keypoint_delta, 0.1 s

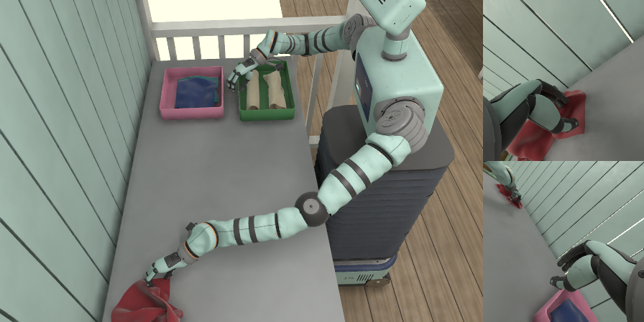R -32 875 1079, -32 93 -19, -79 -37 -48, 21, tips 13 22 105, 18 56 105, 3 56 105. L -254 1037 444, -36 91 -20, 79 41 45, 32, tips 13 -17 104, 18 -62 105, 3 -62 105. Base. Camera 1067, -1 76 65, 100 2 0

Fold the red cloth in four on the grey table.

R500500500500500499500500499t500500500i500501501m500500500 L500504500504502501497498497t500500500i500500500m500500500 B500500500
